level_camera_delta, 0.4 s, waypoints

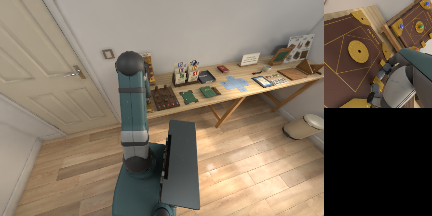R -116 710 639, 18 98 4, -28 1 96, 6, tips 17 32 107, 18 60 109, 6 45 63. Base. Head -82 52. Camera 774, 0 79 62, 100 0 0

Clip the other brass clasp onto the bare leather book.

R500506500500500500494t501520487i505479485m500500500 E501500
